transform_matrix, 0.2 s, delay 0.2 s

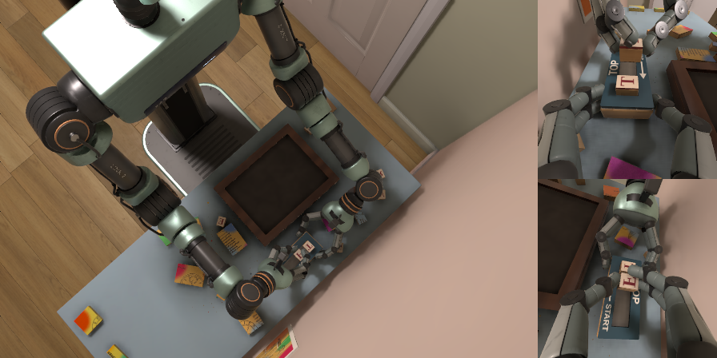R 568 -62 84, 6 73 -68, 95 17 27, 14, tips 0 -17 144, 12 9 144, -12 20 147. L 572 -14 26, 4 -87 -49, -100 -4 -1, 59, tips 0 39 146, 12 -37 146, -12 -39 146. Base. Camera 523 -128 1361, -12 11 -99, 68 73 0
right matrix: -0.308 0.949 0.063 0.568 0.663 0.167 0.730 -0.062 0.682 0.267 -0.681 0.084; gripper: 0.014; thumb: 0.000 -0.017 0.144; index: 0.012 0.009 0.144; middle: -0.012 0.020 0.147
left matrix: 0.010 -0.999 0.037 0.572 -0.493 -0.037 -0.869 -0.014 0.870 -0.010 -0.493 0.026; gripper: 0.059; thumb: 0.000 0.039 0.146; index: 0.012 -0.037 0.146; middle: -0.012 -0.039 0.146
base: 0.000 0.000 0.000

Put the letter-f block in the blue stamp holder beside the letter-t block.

right matrix: -0.329 0.943 0.045 0.569 0.658 0.195 0.727 -0.051 0.677 0.269 -0.685 0.078; gripper: 0.000; thumb: 0.000 -0.009 0.142; middle: -0.012 0.006 0.143
left matrix: 0.014 -0.999 0.035 0.572 -0.494 -0.037 -0.869 -0.014 0.870 -0.006 -0.494 0.026; gripper: 0.044; thumb: 0.000 0.013 0.139; index: 0.012 -0.018 0.143; middle: -0.012 -0.018 0.142
